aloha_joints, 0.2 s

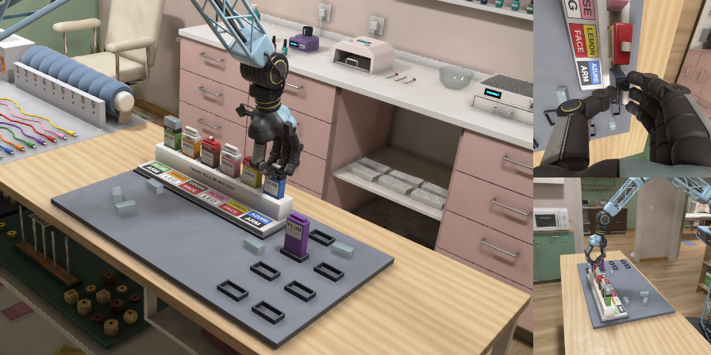R joints 3 54 17 86 -21 29 1, 876 133 1004, 23 9 -97, 90 36 25, 16, tips 0 -20 175, 30 16 176, 0 20 178, -30 18 177. Torso joints 679. Camera 172 -1129 1692, 43 79 -44, 89 -44 8
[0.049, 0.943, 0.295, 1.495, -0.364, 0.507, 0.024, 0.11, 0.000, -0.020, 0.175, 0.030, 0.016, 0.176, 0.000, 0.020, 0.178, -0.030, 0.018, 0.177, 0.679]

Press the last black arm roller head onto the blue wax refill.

[0.038, 0.960, 0.284, 1.482, -0.368, 0.520, 0.030, 0.01, 0.000, -0.016, 0.174, 0.030, 0.014, 0.176, 0.000, 0.016, 0.177, -0.030, 0.016, 0.177, 0.678]
